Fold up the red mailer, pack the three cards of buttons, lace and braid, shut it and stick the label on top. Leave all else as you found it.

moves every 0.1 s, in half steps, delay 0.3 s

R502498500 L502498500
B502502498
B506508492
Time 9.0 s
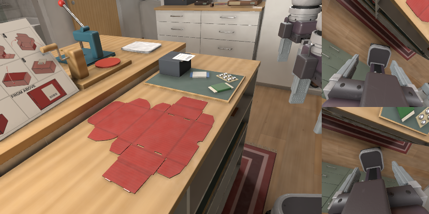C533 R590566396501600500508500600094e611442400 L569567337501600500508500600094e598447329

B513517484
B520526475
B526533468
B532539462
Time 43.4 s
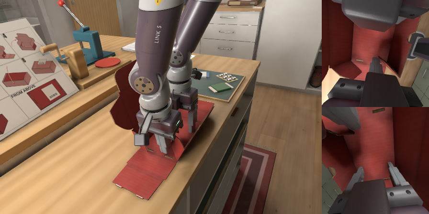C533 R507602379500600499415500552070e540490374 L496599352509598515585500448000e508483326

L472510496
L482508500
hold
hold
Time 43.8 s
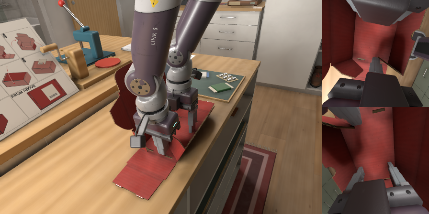C533 R507602379500600499415500552070e540490374 L493600351510598515585500448000e507483325

hold
hold
hold
L497502510
hold
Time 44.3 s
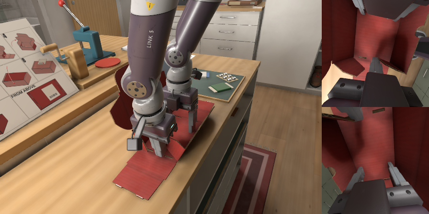C533 R507602379500600499415500552070e540490374 L492600350509598515585500448000e505484324

L495502509
hold
hold
L500504526495500503500
L508504546491500507500
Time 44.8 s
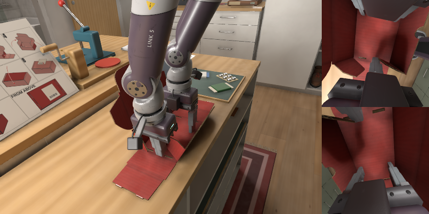C533 R507602379500600499415500552070e540490374 L492600350509598515585500448000e506484324

L514506556487500506500
L517510555489500507500
L509516538494500503500
L502518516498500502540
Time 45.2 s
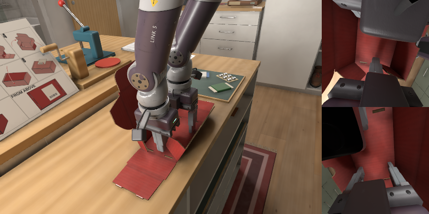C533 R507602379500600499415500552070e540490374 L494600357506599509585500448000e509485330

L497522506500500500540
R500520502 L497522506500500500540
R499508504 L500522502498500500531
R502492512
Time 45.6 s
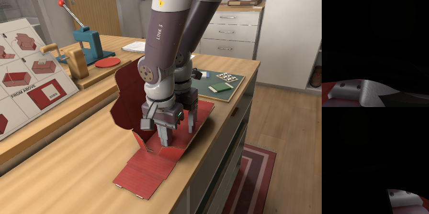C533 R507602379500600499415500552070e540490374 L496602361504600507585500448015e512487334

R522480545
R542476578500500502507
R553490598491500505500
R550504604483500510517
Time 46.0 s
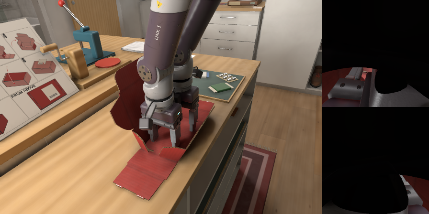C533 R508601381500600499414500552070e540489374 L495602362503600506585500448059e512488334

R536512604470500516500
R513514593461500523500
R473512567464500523500
R442510536477500517500
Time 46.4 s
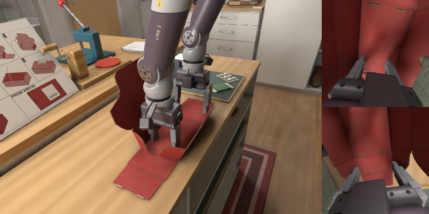C533 R519598401494599490414500552094e548485389 L495602362503600506585500448059e512488334

R450506511489500509500
R474504500
R488504498
hold
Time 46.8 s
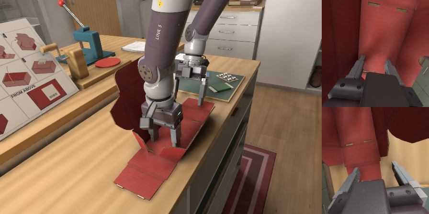C533 R514600412481593468414500552094e554495405 L495602361503600505585500448059e512488334

hold
hold
R487502490500502500500
R483502479
R485504480
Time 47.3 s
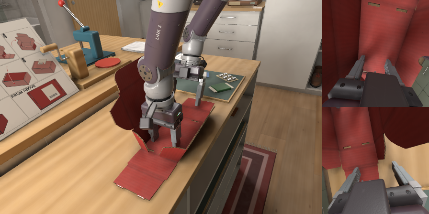C533 R513600412480592467414500552094e553496405 L495602361503600506585500448059e512488334

R492504483500500498490
R504504484
R512504484500500500463
R517502478502500498500
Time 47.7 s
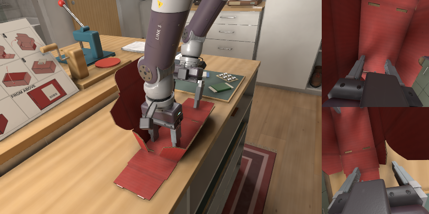C533 R511600408480593468415500553094e552495402 L495602361503600506585500448059e512488334

R520508469505500495493
R511506463511500491500
R504504458514498490500
R494502453509498491500
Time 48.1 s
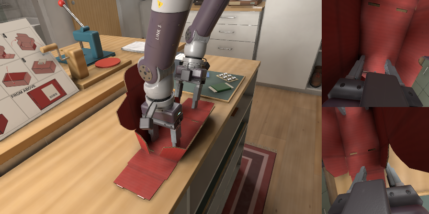C533 R515599404480593469415499553056e553492401 L495602361503600506585500448059e512488334

R491502450505500495500
R484502457
R481502465
R479500475
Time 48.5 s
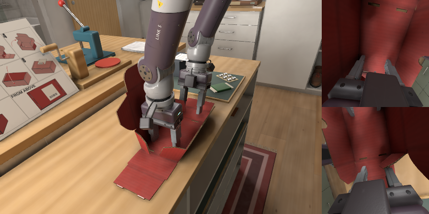C533 R517600395485596477415499553050e551487393 L495602361503600506585500448059e512488334

R480500483
R481500489
R482500496
hold
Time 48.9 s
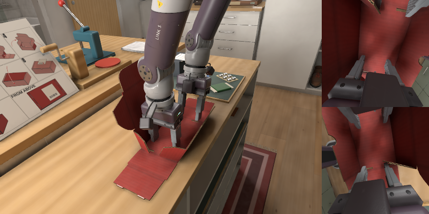C533 R515599387486597478415500553050e549486388 L495602361503600506585500448059e512488334

R492502501500498500500
R503506506502498498500
R514510514506500497480
R526512530507500495500
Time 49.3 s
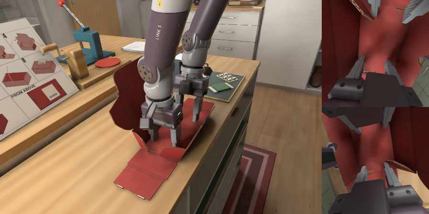C533 R513599386486597478415500553050e548486387 L495602361503600506585500448059e512488334

R532508547507500493469
R537506566507500495500
R545506571506500497500
R562506547
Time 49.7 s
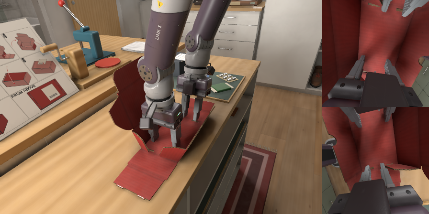C533 R517600389488598482415500553030e549486388 L495602361503600506585500448059e512488334

R576504508
R580502473e553454485 Le513482496
R575502454
R537502451
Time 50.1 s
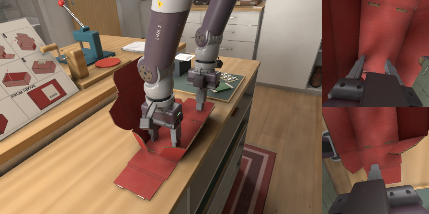C533 R528601400490598485415499553000e554484395 L495602361503600506585500448059e512488334

R494502457
R481502477
R487500494
hold
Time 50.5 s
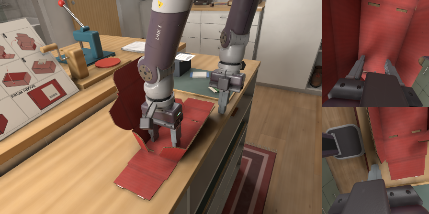C533 R543601391490598486415499553000e560480390 L495602361503600506585500448059e512488334

hold
R463500517
R434502527
R428502524
